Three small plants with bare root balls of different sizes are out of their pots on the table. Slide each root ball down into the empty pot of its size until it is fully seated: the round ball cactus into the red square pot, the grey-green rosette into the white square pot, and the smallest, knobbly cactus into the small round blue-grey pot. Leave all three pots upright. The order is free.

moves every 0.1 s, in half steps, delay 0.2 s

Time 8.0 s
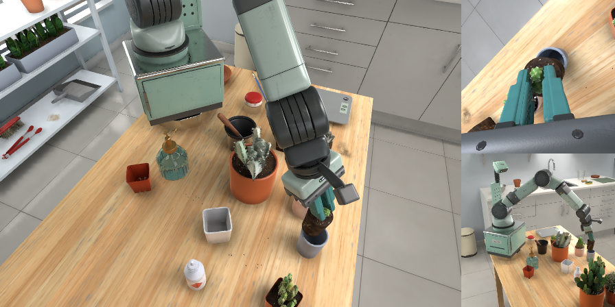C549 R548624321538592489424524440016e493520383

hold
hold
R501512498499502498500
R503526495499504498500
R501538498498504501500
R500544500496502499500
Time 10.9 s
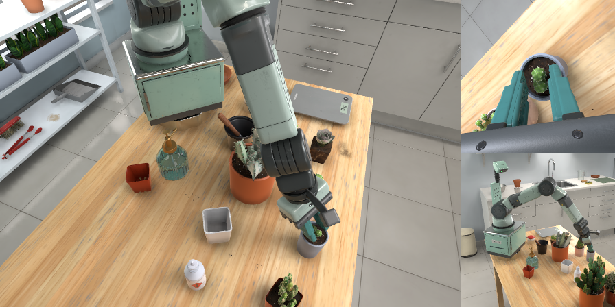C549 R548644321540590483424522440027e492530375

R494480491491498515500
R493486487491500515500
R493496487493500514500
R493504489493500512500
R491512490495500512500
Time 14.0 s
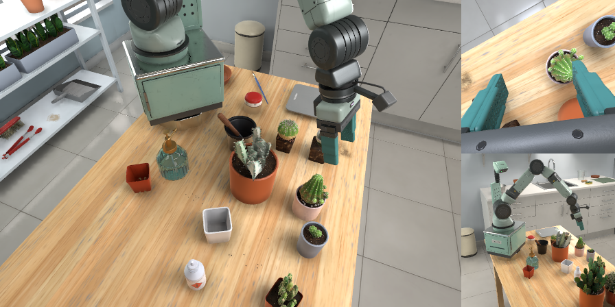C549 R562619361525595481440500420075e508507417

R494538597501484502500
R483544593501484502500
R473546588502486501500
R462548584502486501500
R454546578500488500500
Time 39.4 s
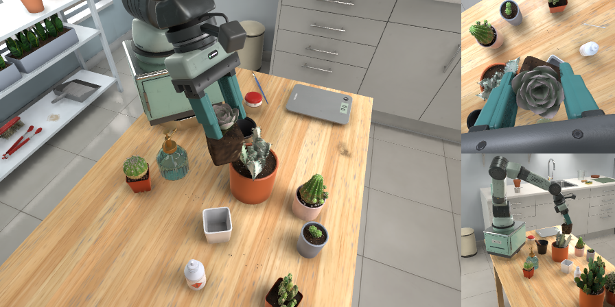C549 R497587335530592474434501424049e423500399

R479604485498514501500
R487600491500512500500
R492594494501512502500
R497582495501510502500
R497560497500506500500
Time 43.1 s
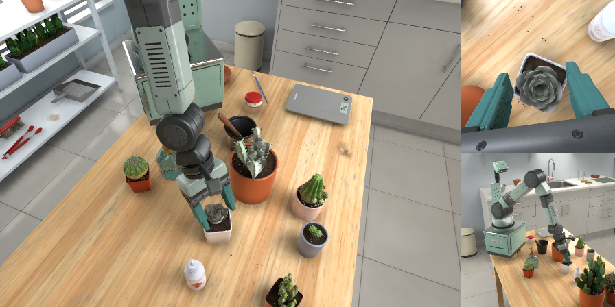C549 R494643329527592472422503437062e463514377

R472494474
R483508484499500502500
R489516490
R499516498
R500510500
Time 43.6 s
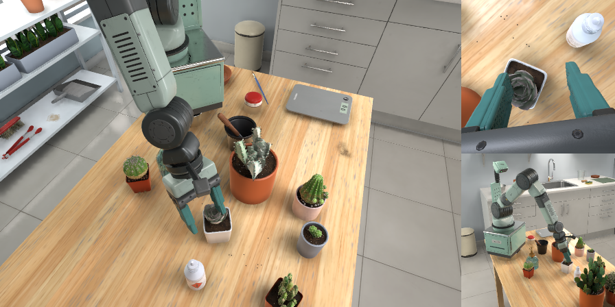C549 R489640324524592470422500437062e452514375

R498506501500500500500
hold
hold
R500512500
R500516500
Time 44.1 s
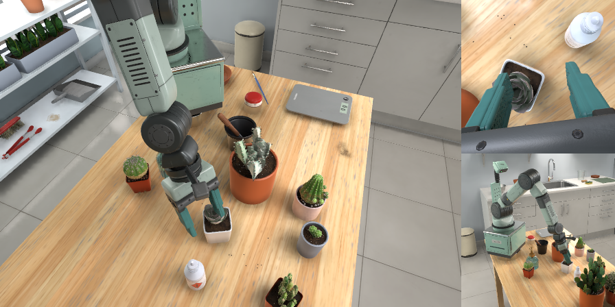C549 R489641324525592470422501437062e455515375

R500516500
R500516500
hold
hold
R500500500
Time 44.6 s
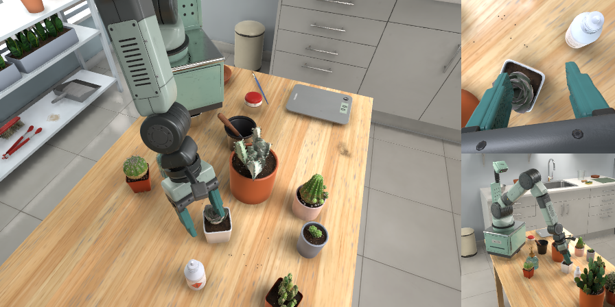C549 R489642324526592470422501437062e457515375

R500484500501500504532
R501458498
R499436496
R499426498498500501500
R500426500
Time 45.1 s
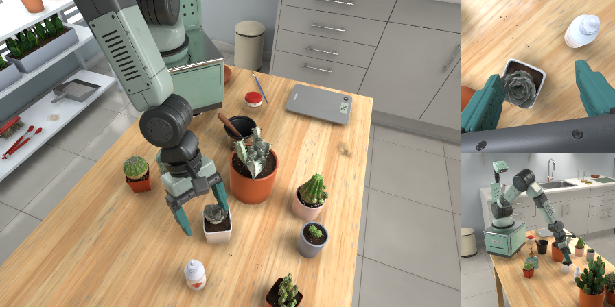C549 R489636324525592470422501437089e446515375

R500440500
R500458500
R500474500
hold
hold
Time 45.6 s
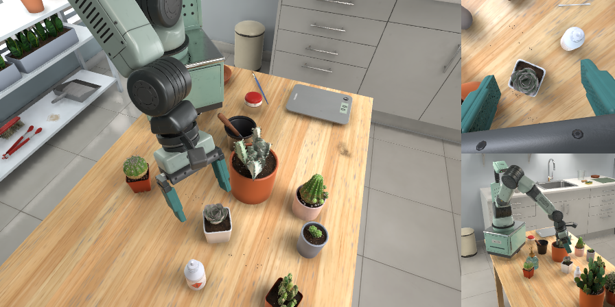C549 R489620324524592470422500437094e432509383

hold
hold
hold
hold
hold
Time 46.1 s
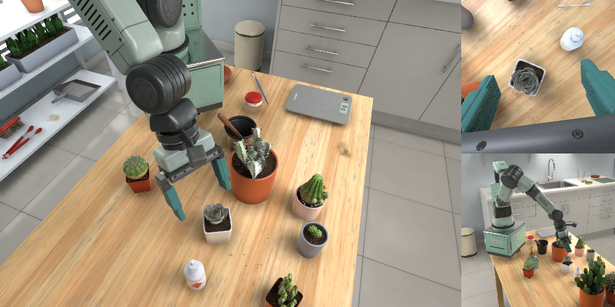C549 R489620324524592470422500437094e432509383

hold
hold
hold
hold
hold
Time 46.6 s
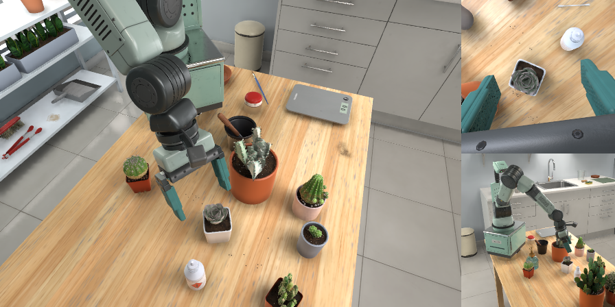C549 R489620324524592470422500437094e432509383

done
